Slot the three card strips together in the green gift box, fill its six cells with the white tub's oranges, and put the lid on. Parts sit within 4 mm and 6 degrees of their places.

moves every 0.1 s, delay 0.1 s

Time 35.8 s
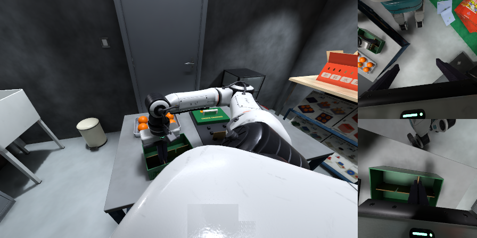C535 R486611327500600499408500462002e557548353 L414512257500600500456500410128e449474197 E436535

hold
hold
hold
hold
hold
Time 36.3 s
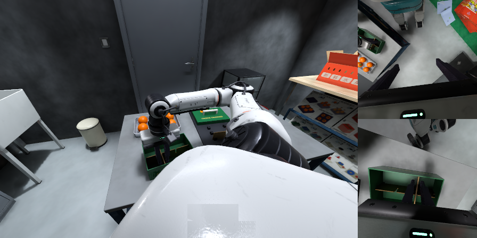C535 R486612327500600499408500462020e557548352 L414512257500600500456500410128e449474197 E436535

hold
hold
R500487500500507500500
R500474500500514500500
R500468500500517500500
R502469501500518499518
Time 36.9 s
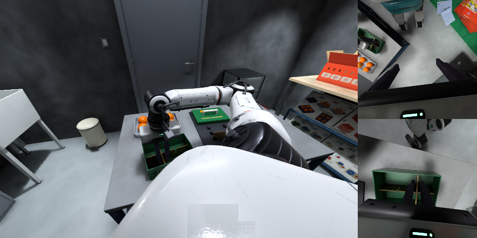C536 R486606327500600499404499472020e556548353 L414512257500600500456500410128e449474197 E436535

R507473503500518499500
R512479507500518500500
R519488511500518500500
R525495514500518500500e540453480
R528499516500519500500
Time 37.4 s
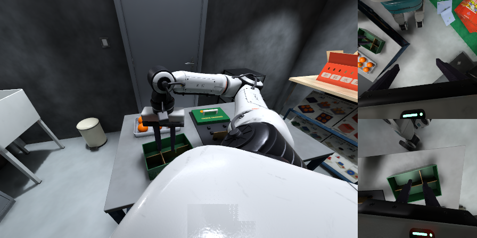C536 R491593330500600500400500506038e562539351 L414512257500600500456500410128e449474197 E436535

R530500518500519500500
R531501518500518500500
R531502518500518500500
R531502518500518500500
R530502518500518500500
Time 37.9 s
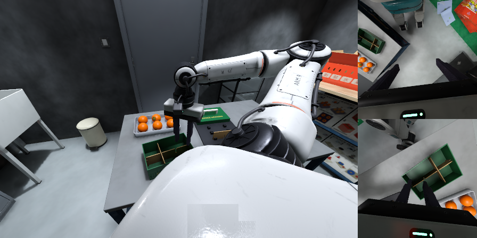C535 R508593339500600500408500540038e582515333 L414512257500600500456500410128e449475198 E436535

R531502518500519500500
R531502518500519500500
R531502518501518499500
R531501518501518499500
R531501518500518499500
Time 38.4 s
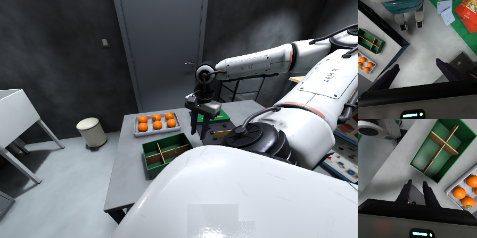C535 R525594349500600500428500570038e591508318 L414512257500600500456500410128e449475198 E436535

R531502518500518500500
R530502518500518500500
R531502518501519499500
R531502518501519499500
R530502517500518499500
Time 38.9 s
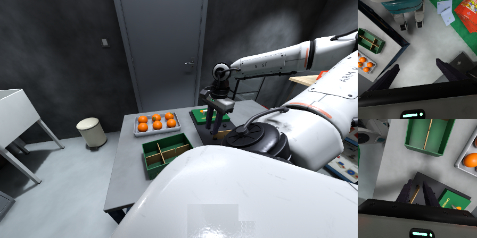C536 R542595359500600500457500590038e594505310 L414512257500600500456500410128e449475198 E436535

R526501515500515500500
R522501513501512500500
R514501508501508499500
R506500504500504499500
R502500501
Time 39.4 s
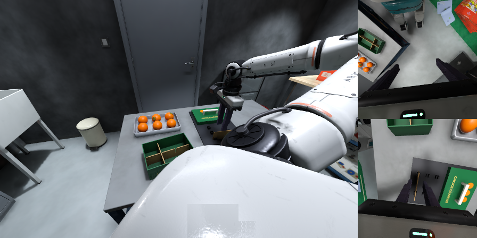C535 R554596366500600500482499598038e595505307 L414512257500600500456500410128e449474198 E436535

hold
hold
hold
hold
R500508501500500500486e502506503
R500516501
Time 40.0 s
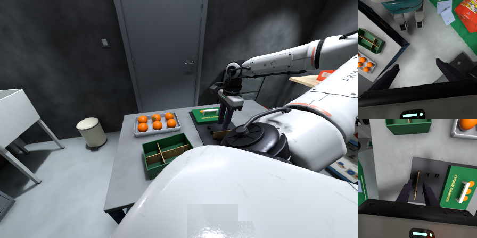C536 R555596367500600500483500599038e595505307 L414512257500600500456500410128e449474198 E436535

R500522501
R500523500
R499521500
R500518500
R500511500
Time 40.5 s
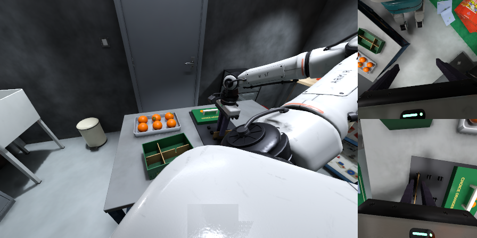C535 R555608367500600500483500599024e595508311 L414512257500600500456500410128e449474198 E436535

hold
hold
R500499500500500500476
hold
hold
hold
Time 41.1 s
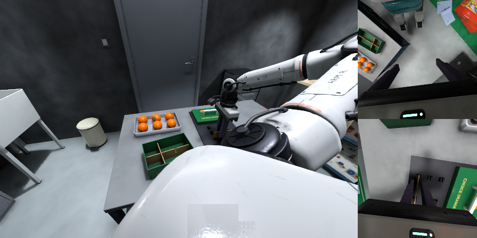C536 R555609367500600500483500599022e595509312 L414512257500600500456500410128e449474198 E436535

hold
hold
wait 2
R500488500
R500476500500498500500
R500472499500492500500
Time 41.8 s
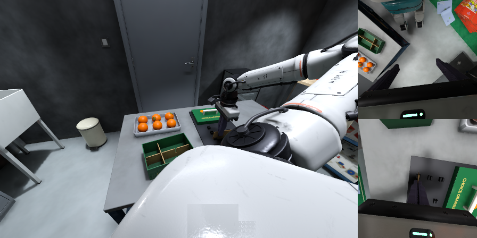C536 R555607367500600500483500599002e595508312 L414512257500600500456500410128e449474197 E436535

R500472500500485500500
R499473499500482500500
R498475499500482500500
R495479496499482500500
R492483495499482500500
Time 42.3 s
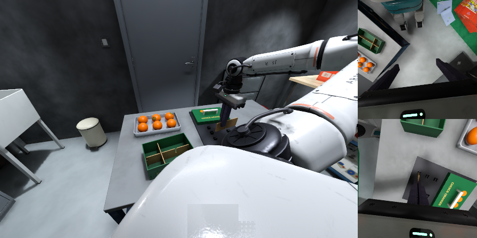C536 R554592366500600501458499591002e596506306 L414512257500600500456500410128e449475198 E436535

R487488492500482500500
R484492489500483500500
R480497487500483500500
R477500486499482500500
R476502485499482500500e501507508
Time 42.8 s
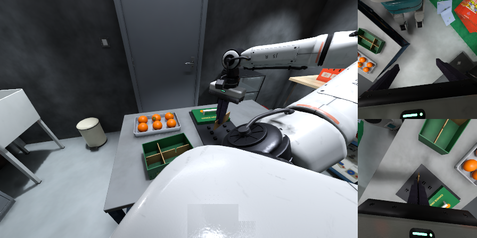C535 R547586362500600501430500572002e597506306 L414512257500600500456500410128e449475198 E436535

R476502485500482501500
R476502485500482501500
R476502485500482500500
R476503485500482500500
R476503485499482500500
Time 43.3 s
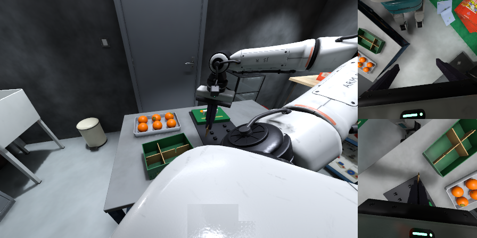C535 R534587353500600501410500543002e596509312 L414512257500600500456500410128e449475198 E436535

R476502484499482500500
R476502484500482501500
R476502485500482501500
R476502485500482500500
R476502485500482500500
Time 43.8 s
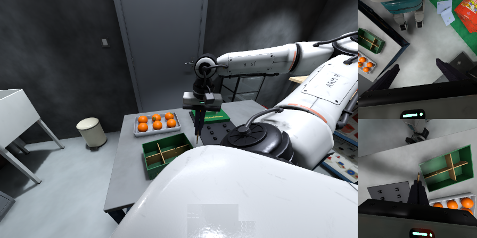C535 R520588345500600501400500510002e591512321 L414512257500600500456500410128e449474198 E436535

R476502485499483500500
R476502484499482500500
R477502485500482500500
R479502487500484501500
R482502488500487501500
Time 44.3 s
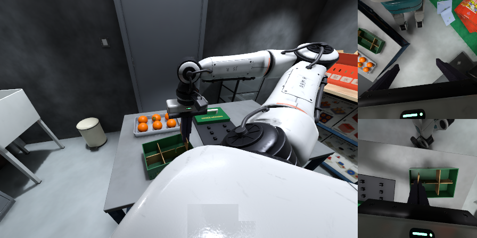C536 R507589336500600500403500476002e582519334 L414512257500600500456500410128e449474198 E436535

R488501492500492500500
R495500497499496500500
R498500499
hold
hold
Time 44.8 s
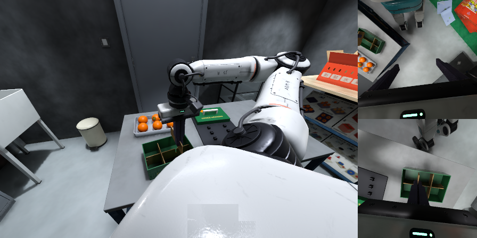C536 R502590333500600500407500462002e577523340 L414512257500600500456500410128e449474198 E436535

hold
hold
R499507501501500500500
R498514501
R499518501
R500519500
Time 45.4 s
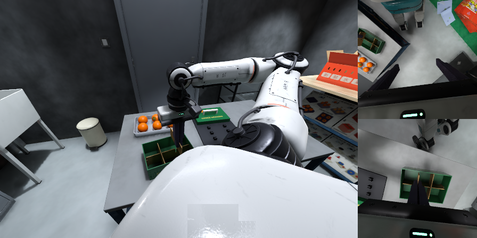C535 R501593333500600500407500462002e576524341 L414512257500600500456500410128e449474198 E436535

R500519500500501500500
R500520500
R500520500500500500500
R500519500
R500519500
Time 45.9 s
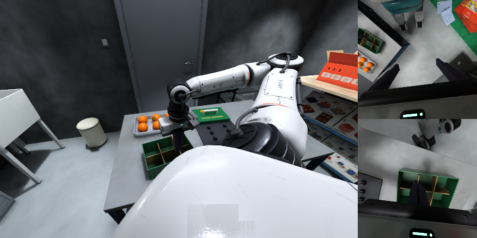C536 R501604333500600500407500463002e575524342 L414512257500600500456500410128e449474198 E436535

R500517500
R500510500
hold
hold
hold
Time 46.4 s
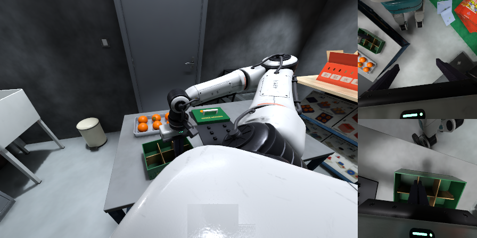C535 R501610333500600500407500463002e574525343 L414512257500600500456500410128e449474198 E436535

R500501500500500500518
hold
hold
hold
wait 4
R500487501
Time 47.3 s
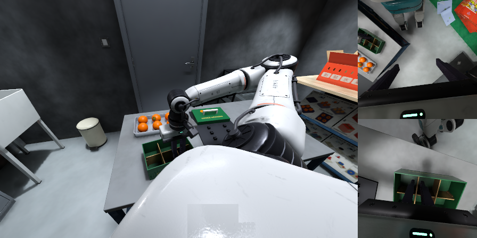C535 R501611333500600500407500463020e574525343 L414512257500600500456500410128e449474198 E436535

R499473501501500500500
R498463503
R495461507501500500540
R486471517501500501540
R478485527501500501540
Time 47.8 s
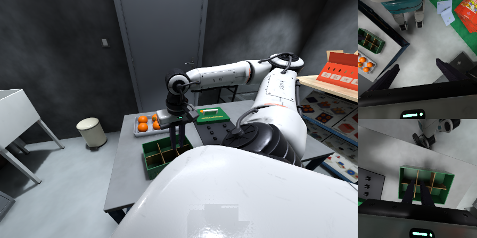C535 R499594336499600502407500463020e575524342 L414512257500600500456500410128e449475198 E436535

R472496535501500500540
R468501540502500500500
R467502542
R466502542502500501500e458538514
R466502541
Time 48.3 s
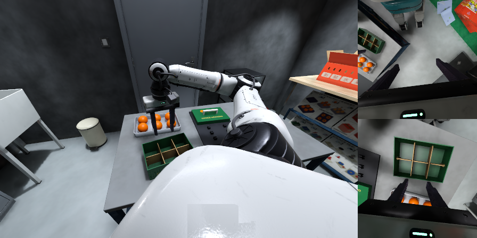C536 R483593356498600503407500463063e559542352 L414512257500600500456500410128e449474197 E436535

R466502541503500501500
R467503541e460513505
R466503542503500500500e462500504
R466502543504500501500
R466501543
